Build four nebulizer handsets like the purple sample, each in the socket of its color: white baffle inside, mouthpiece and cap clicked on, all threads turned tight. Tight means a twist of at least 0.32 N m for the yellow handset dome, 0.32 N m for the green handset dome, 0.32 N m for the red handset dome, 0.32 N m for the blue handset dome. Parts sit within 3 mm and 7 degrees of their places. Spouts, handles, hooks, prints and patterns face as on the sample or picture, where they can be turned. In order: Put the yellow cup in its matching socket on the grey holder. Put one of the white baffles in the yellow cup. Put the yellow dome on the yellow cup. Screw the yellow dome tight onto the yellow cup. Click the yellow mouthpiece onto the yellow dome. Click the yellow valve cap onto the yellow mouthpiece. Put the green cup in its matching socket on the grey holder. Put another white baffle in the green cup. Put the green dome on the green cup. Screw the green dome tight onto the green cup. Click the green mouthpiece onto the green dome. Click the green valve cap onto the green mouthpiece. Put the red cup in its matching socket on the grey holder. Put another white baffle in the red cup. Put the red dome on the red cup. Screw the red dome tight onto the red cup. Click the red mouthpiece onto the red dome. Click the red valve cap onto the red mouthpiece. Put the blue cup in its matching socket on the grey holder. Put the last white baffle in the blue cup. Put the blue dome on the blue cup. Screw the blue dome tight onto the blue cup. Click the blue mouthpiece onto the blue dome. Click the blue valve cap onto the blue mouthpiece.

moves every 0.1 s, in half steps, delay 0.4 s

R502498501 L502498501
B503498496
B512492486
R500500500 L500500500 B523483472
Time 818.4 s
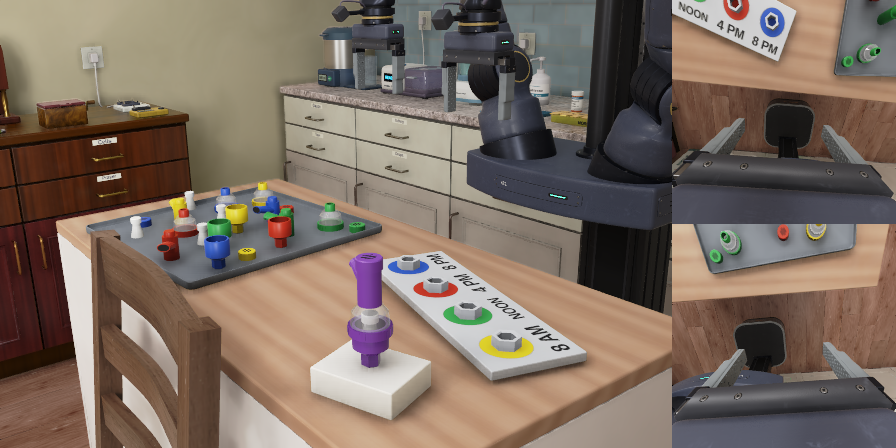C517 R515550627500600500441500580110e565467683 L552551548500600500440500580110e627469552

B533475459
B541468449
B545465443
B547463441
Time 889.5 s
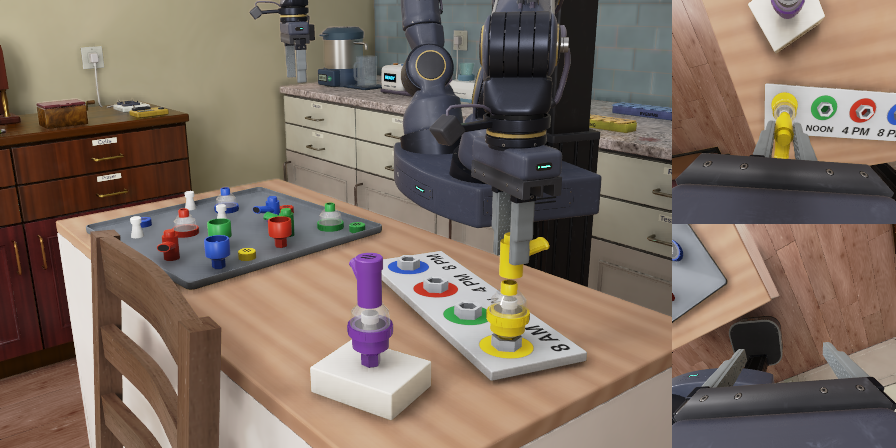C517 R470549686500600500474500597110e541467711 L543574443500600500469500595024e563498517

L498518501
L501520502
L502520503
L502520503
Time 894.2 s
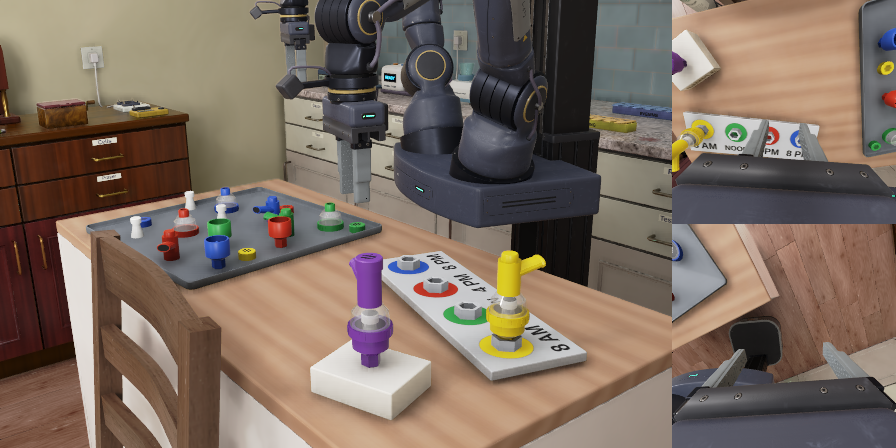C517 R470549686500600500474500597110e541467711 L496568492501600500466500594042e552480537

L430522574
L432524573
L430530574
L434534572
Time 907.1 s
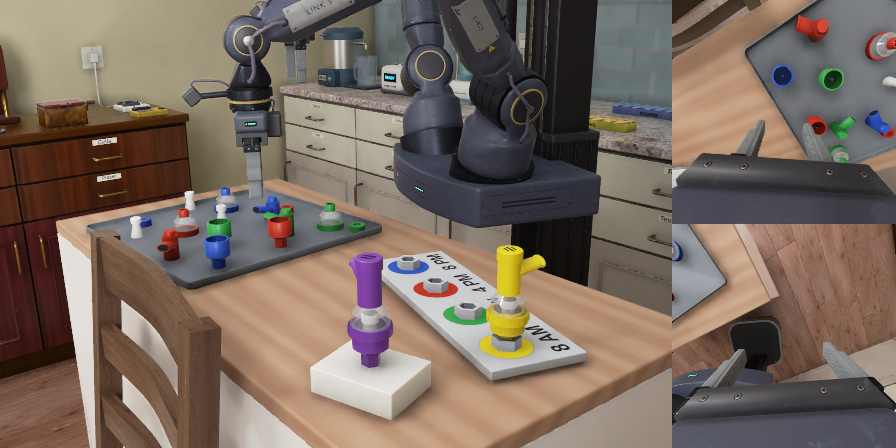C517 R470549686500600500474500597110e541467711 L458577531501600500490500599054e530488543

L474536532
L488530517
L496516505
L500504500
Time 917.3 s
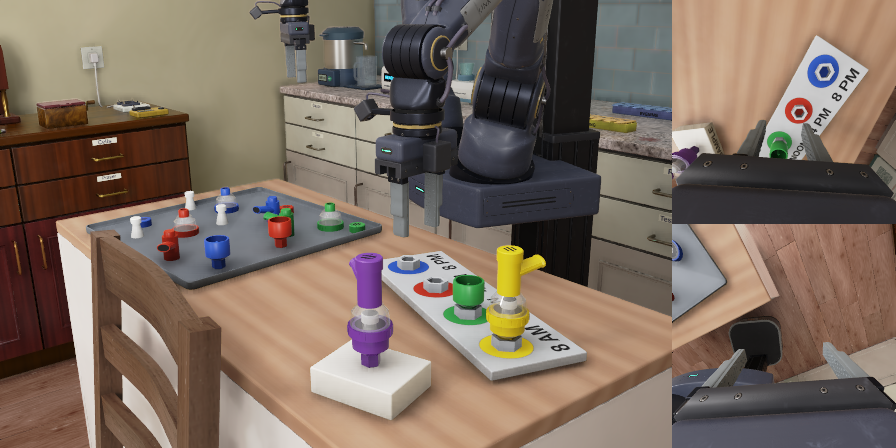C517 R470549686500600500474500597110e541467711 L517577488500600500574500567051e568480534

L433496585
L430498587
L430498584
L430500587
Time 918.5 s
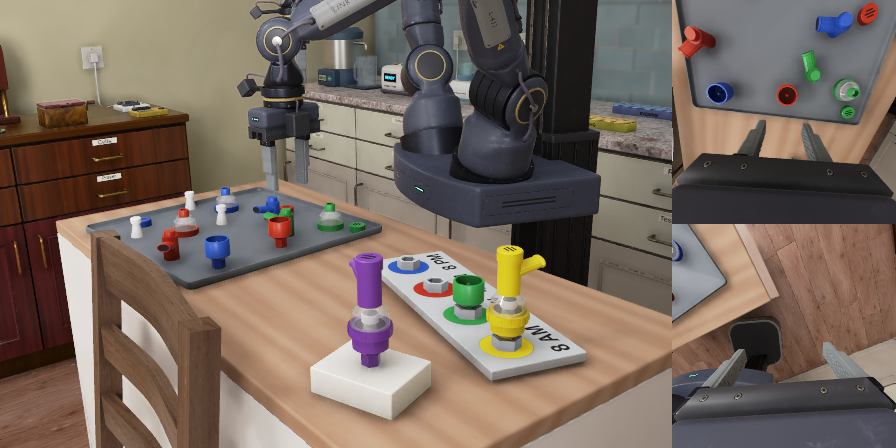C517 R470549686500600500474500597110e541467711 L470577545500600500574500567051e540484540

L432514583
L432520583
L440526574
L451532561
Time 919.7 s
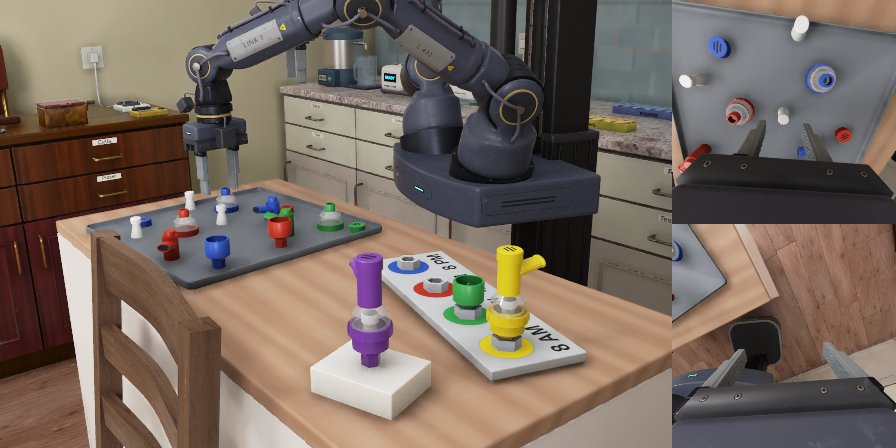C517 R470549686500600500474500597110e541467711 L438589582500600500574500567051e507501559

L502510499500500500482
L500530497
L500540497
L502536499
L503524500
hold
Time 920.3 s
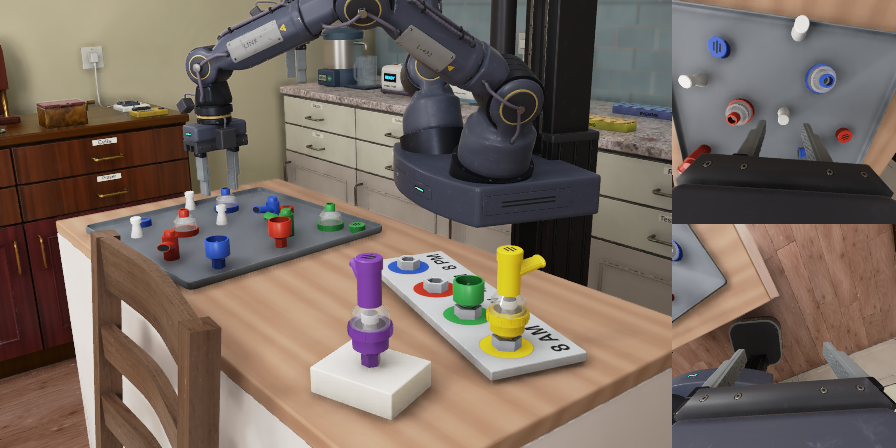C517 R470549687500600500474500597110e541467711 L438591582500600500574500567051e506502558

hold
hold
hold
hold
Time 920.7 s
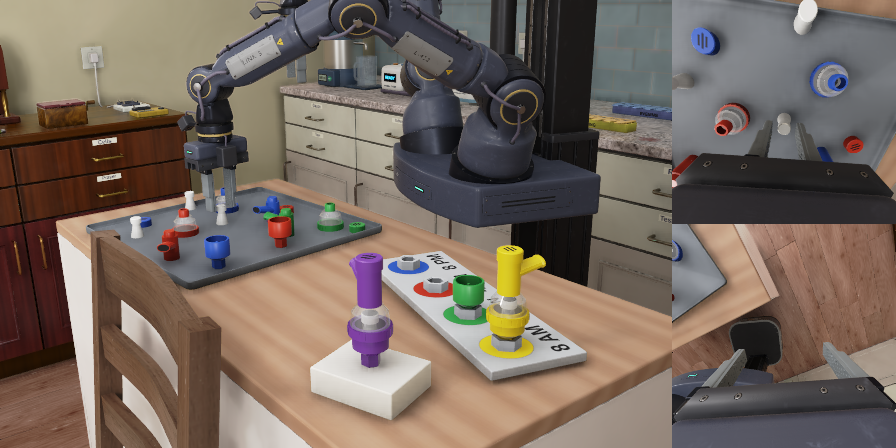C517 R470549686500600500474500597110e541467711 L438598582500600500574500567033e505505558

hold
L502498499
L502500496
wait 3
L503498500500500500483
hold
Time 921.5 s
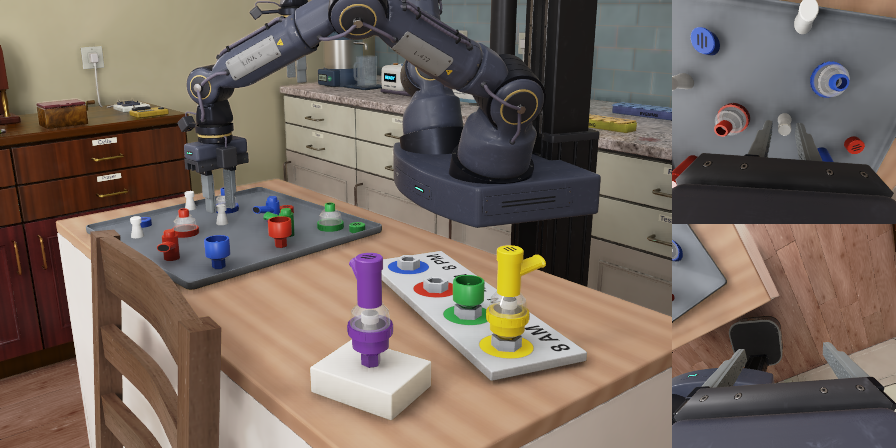C517 R470549686500600500474500597110e541467711 L438598582500600500574500567033e505505558

hold
hold
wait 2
L502498499500500500497
hold
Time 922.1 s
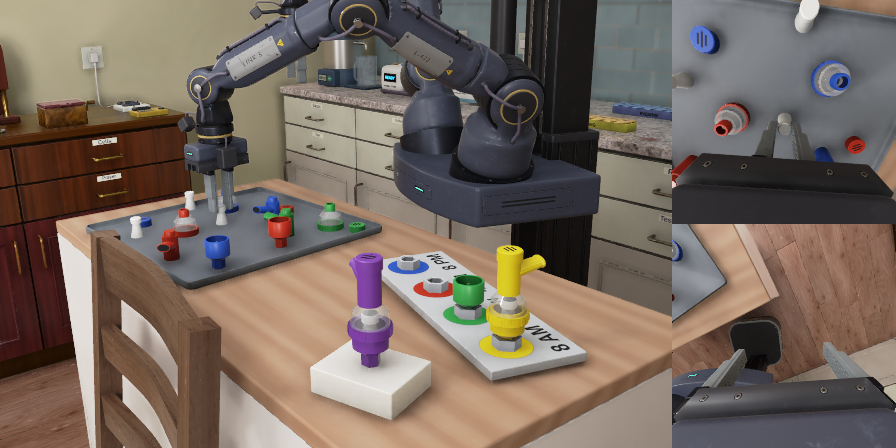C517 R470549686500600500474500597110e541467711 L438598582500600500574500567018e505505558

hold
L506482495
L515464486
L534456462
L553460438e554462452
L564464425
L570470420
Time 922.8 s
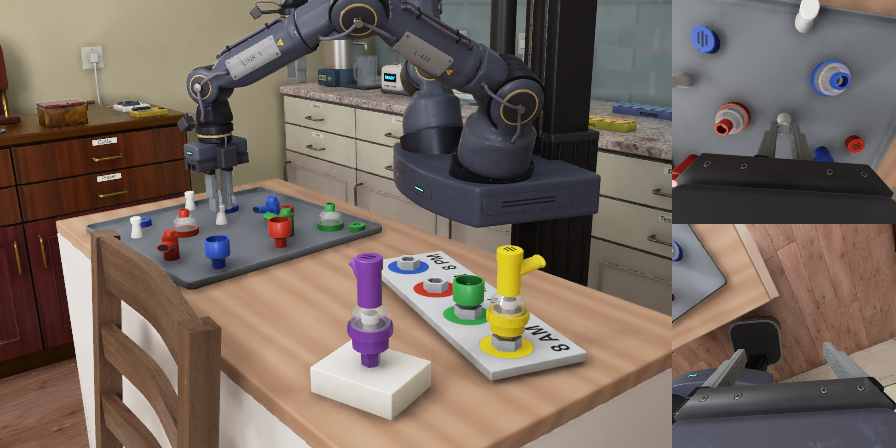C517 R470549686500600500474500597110e541467711 L439595581500600500574500567018e507502557

L569476422
L569478419
L571480418
L572480419
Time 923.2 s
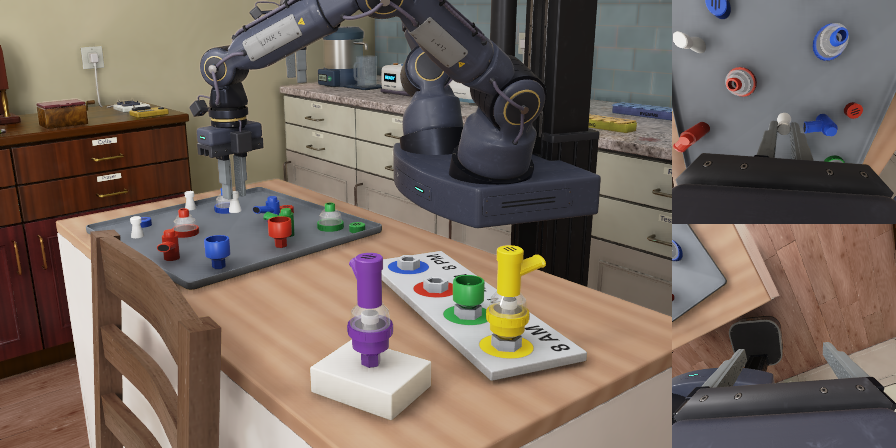C517 R470549686500600500474500597110e541467711 L450587567500600500574500567018e521493547

L570482420
L570482420
L569484419
L571484418500500500500
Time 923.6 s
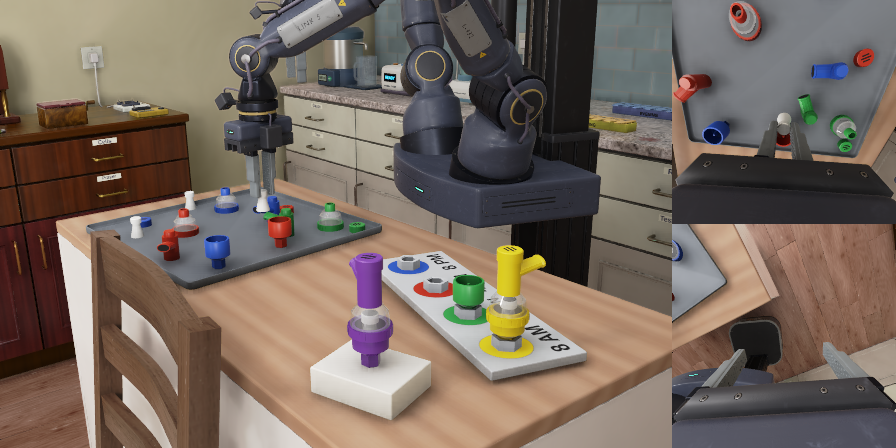C517 R470549686500600500474500597110e541467711 L465583549500600500574500567018e536486540

L570486420
L569484419
L569486419
L571486418
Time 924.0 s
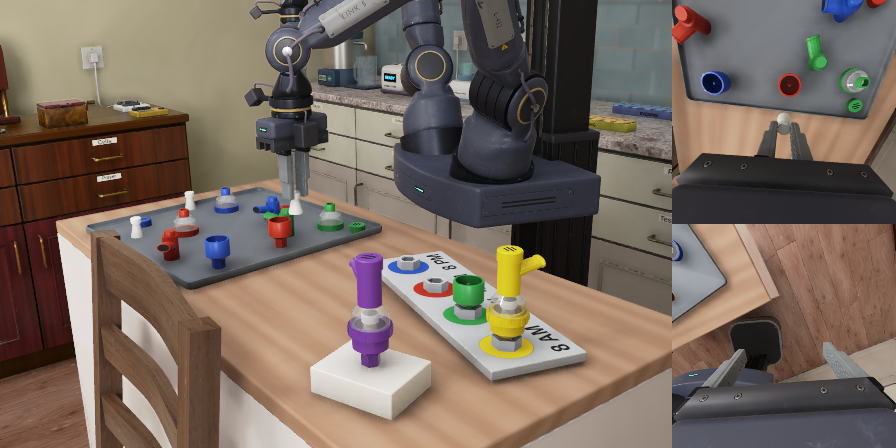C517 R470549686500600500474500597110e541467711 L481579531500600500574500567018e551481537

L572488419
L572488419
L574490418
L571492418
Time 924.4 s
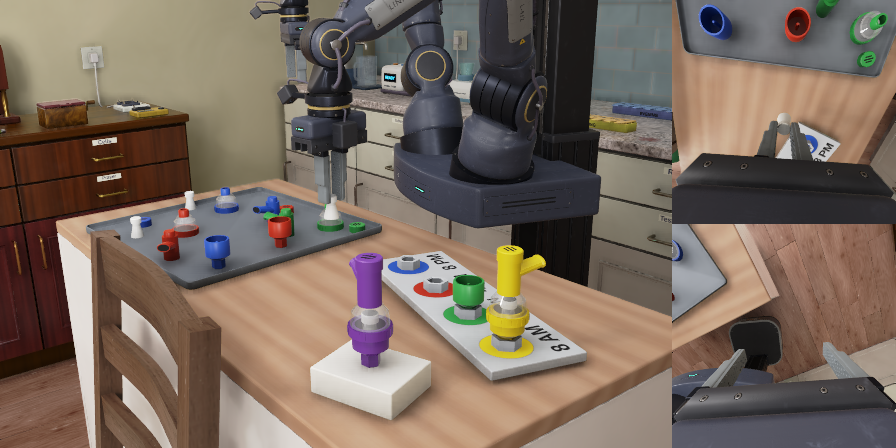C517 R470549686500600500474500597110e541467711 L496576513500600500574500567018e561479537

L571494418e522510483
L572496419
L570500420
L569504421
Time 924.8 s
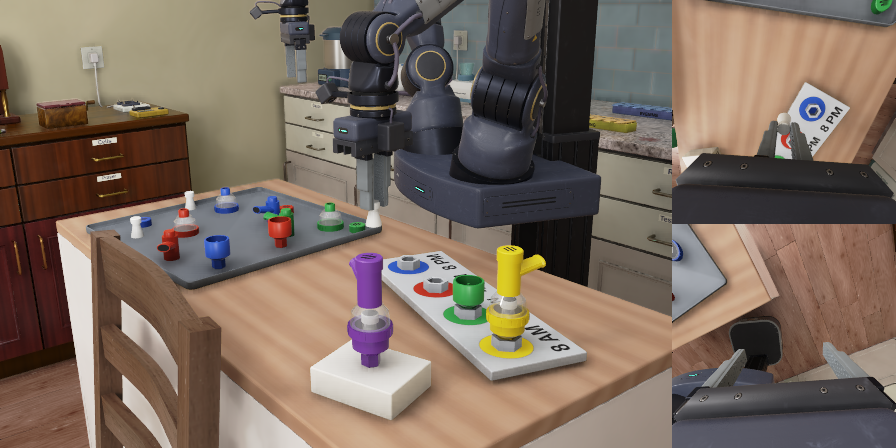C517 R470549686500600500474500597110e541467711 L511574495500600501574500567018e567479536

L563512431
L553520441
L534526462
L518526481
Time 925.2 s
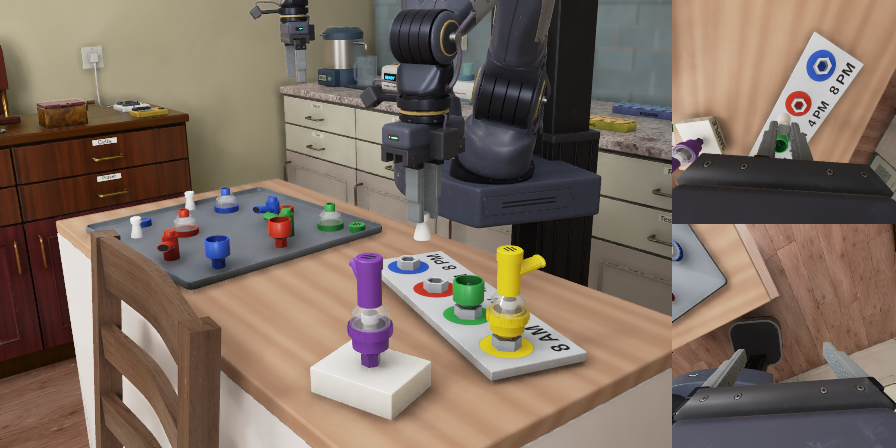C517 R470549686500600500474500597110e541467711 L527574477500600501574500567018e571482531

L506514495
L503502500
hold
hold
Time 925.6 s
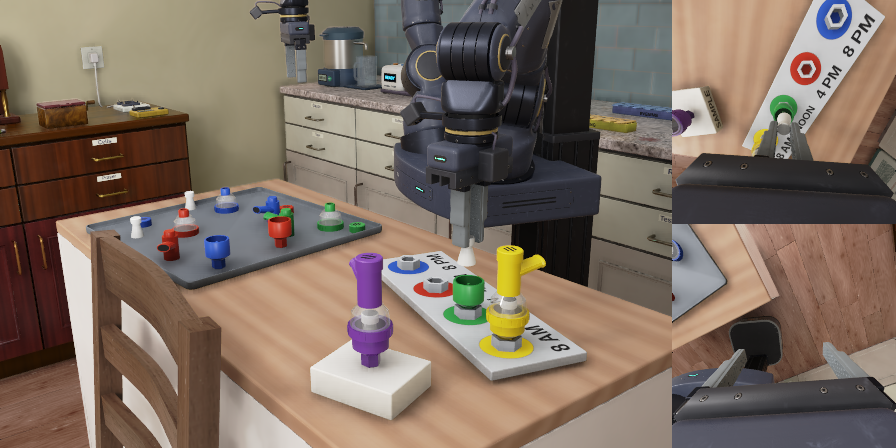C517 R470549686500600500474500597110e541467711 L536579465500600501574500567018e572487526

hold
hold
L501498504
hold
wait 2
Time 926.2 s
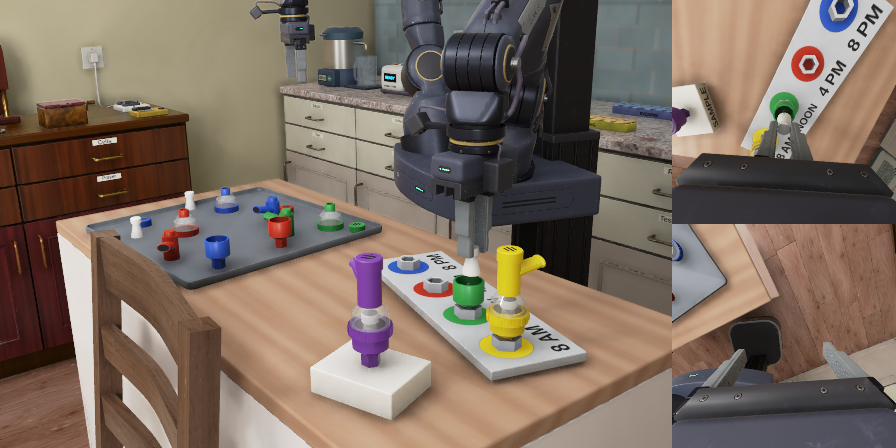C517 R470549686500600500474500597110e541467711 L537580465500600500574500567018e572487526

L498512504
L496528505
L500532503
L501526502
L502520503
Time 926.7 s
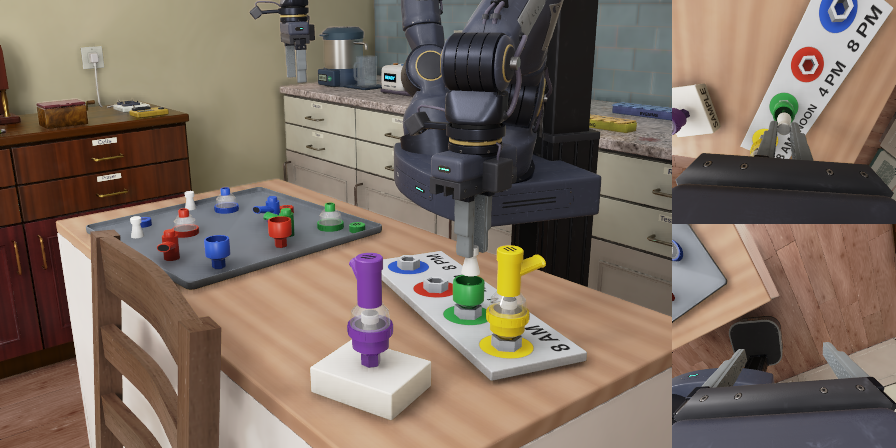C517 R470549686500600500474500597110e541467711 L537581465500600500574500567018e571487526

L502514503
hold
hold
hold
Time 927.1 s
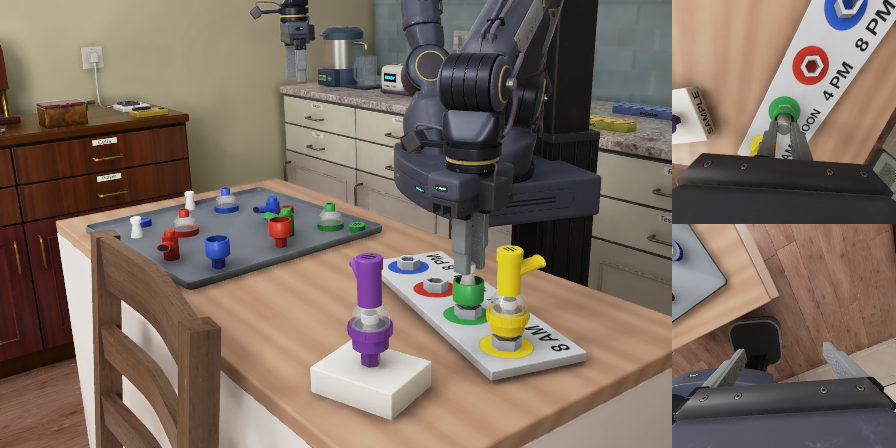C517 R470549686500600500474500597110e541467711 L536587466500600501574500567018e571490524

hold
L501500502500500500512
hold
hold
hold
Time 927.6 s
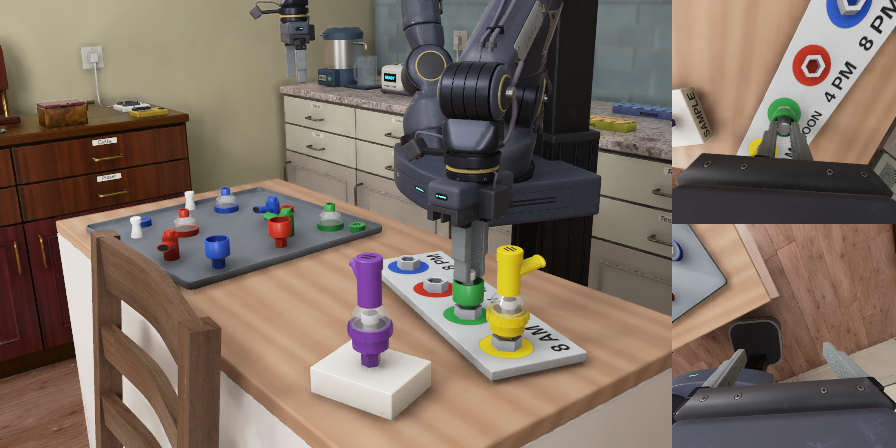C517 R470549686500600500474500597110e541467711 L536589466500600500574500567018e571490523

hold
hold
hold
hold
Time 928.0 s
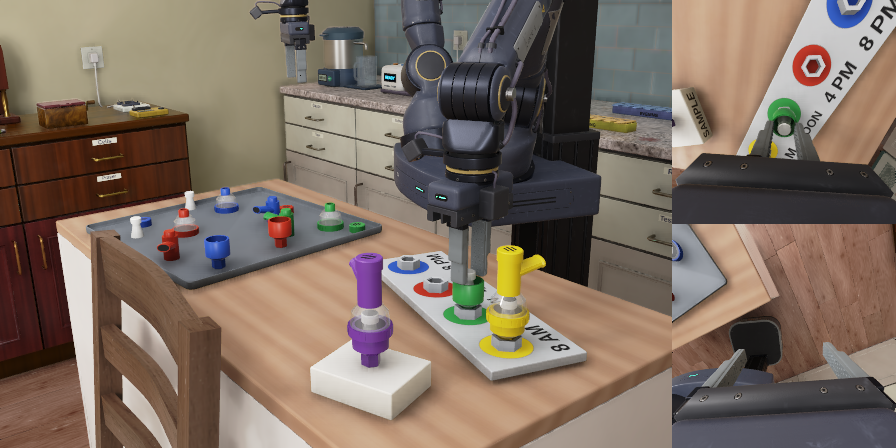C517 R470549686500600500474500597110e541467711 L536589466500600500574500567030e570490523

L501478504500498500532
L497458512500492500500
L486444538498478501500
L476444565500466500500
L466454585500450500500
L462472596500438500500
L458482604500430500500
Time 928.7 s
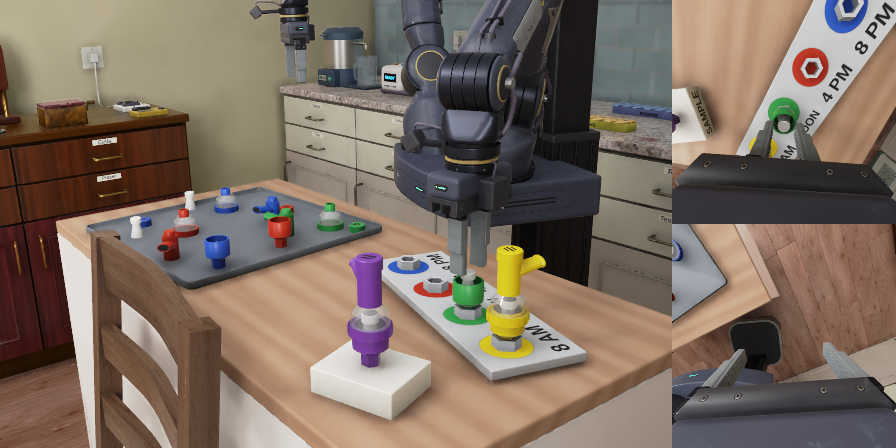C517 R470549686500600500474500597110e541467711 L535583467500600500571500570044e571485528

L460488600500428500500
L458494601503424500500
L458496601503424500500
L458500601501424502500
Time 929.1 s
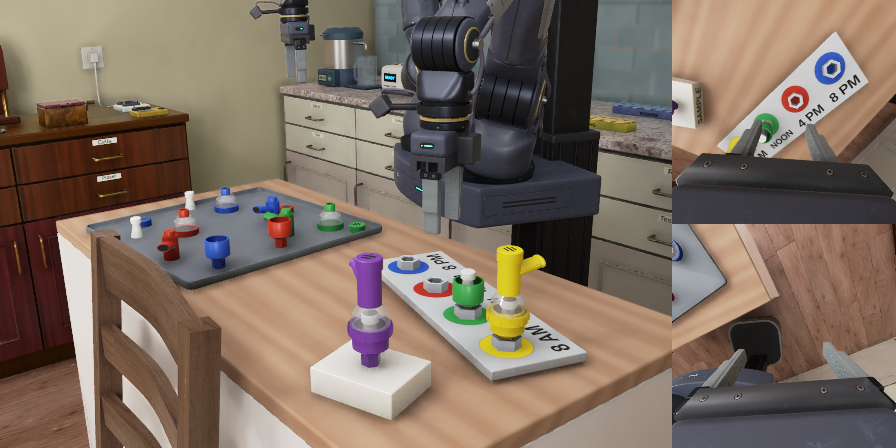C517 R470549686500600500474500597110e541467711 L527575486500600499537501593062e571476540

L458502601500424500500
L458504601502424499500
L459506603501424502500
L459506603501424502500
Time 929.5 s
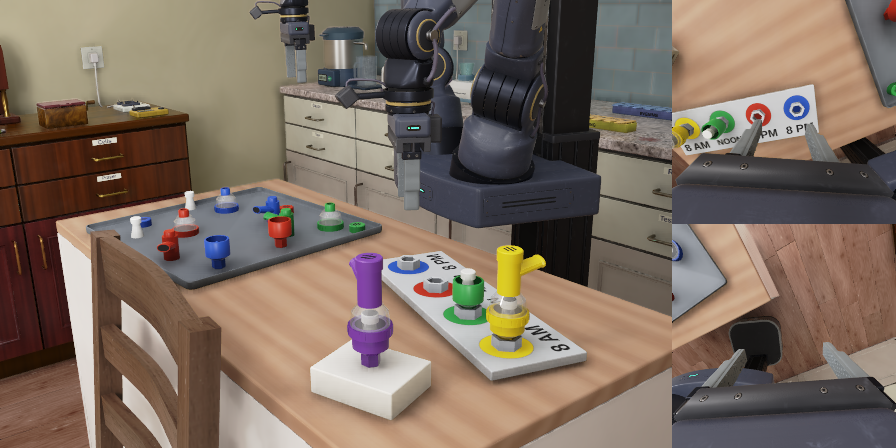C517 R470549686500600500474500597110e541467711 L518574508500600500482500598062e571472547

L460508600501426502500
L460512597501426502500
L458514598503424500500e458508494
L460518600502424499500
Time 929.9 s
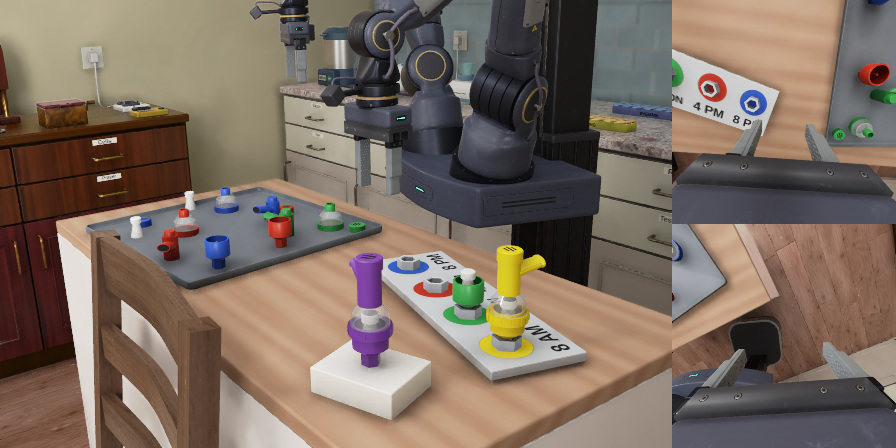C517 R470549686500600500474500597110e541467711 L508575531500600499431500573062e568471549

L462524593500428500500
L466530582501438502500
L472536570501450502500
L483536545501466502500
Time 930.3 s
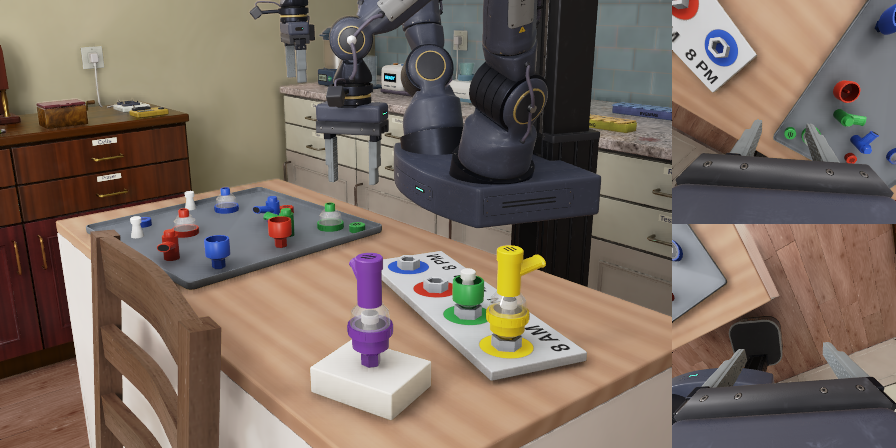C517 R470549686500600500474500597110e541467711 L498578553500600500403500524062e559472549

L493530520501480502500
L499518506500490500500
hold
hold
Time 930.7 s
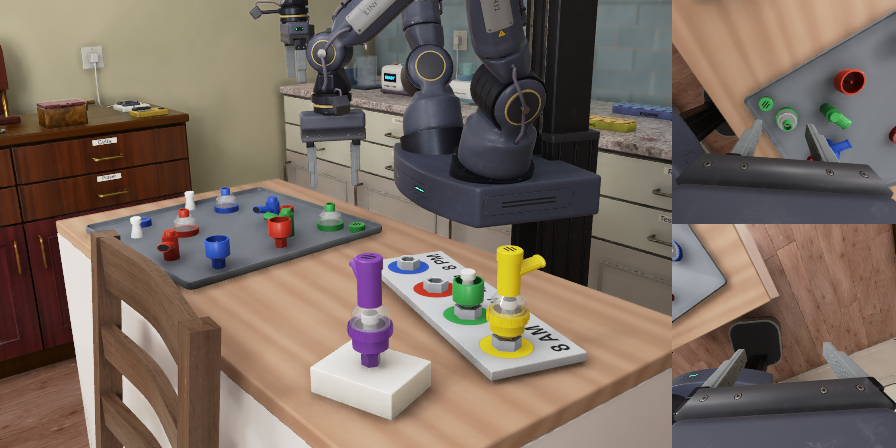C517 R470549686500600500474500597110e541467711 L491586570500600500402500482062e545474552

hold
hold
hold
L503500498
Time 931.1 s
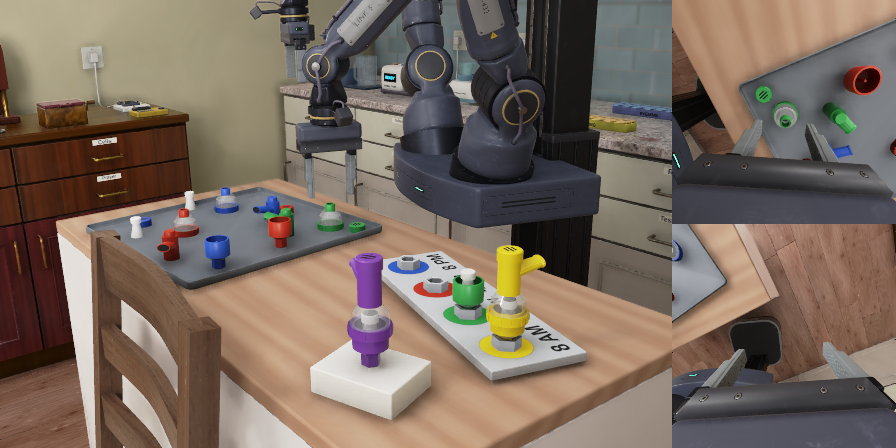C517 R470549686500600500474500597110e541467711 L491589571500600500403500476062e543475552

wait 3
L498522501
L497548502
L498556501
L501552502
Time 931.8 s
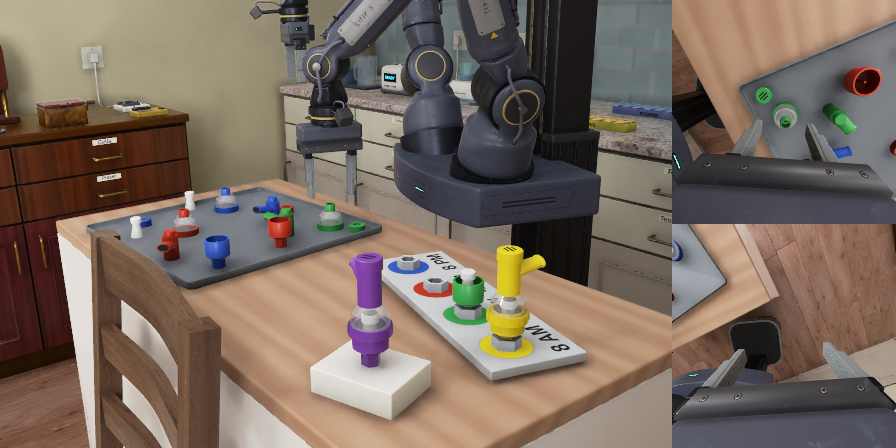C517 R470549686500600500474500597110e541467711 L491589571500600500403500476062e543475552

L503540500
L503526500
hold
hold
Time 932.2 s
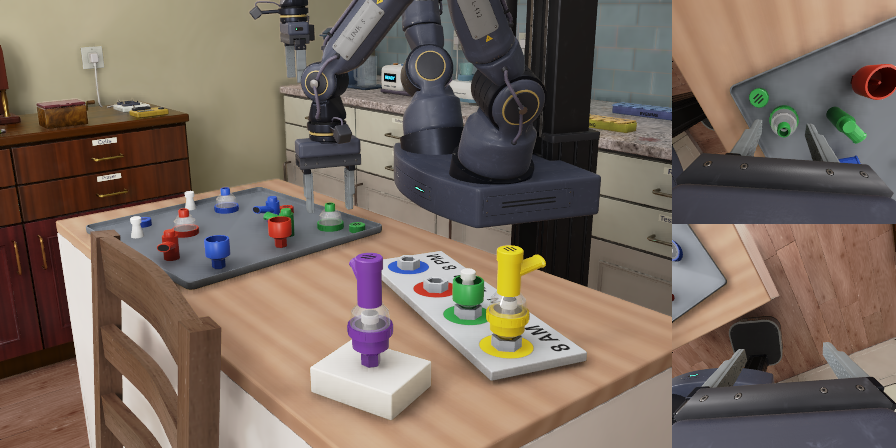C517 R470549686500600500474500597110e541467711 L490599571501600500403501476062e534480552

hold
L500500500501500502481
hold
hold
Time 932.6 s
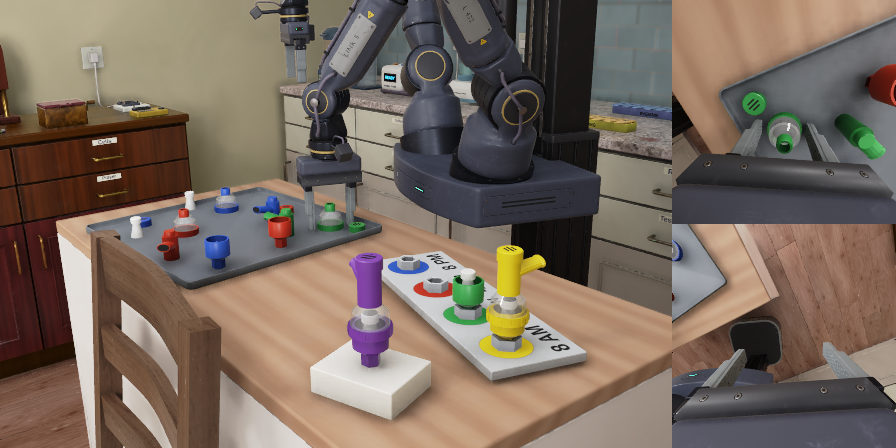C517 R470549686500600500474500597110e541467711 L490604571500600500403500476062e531481553

L503498500
hold
hold
L503498500500500500495
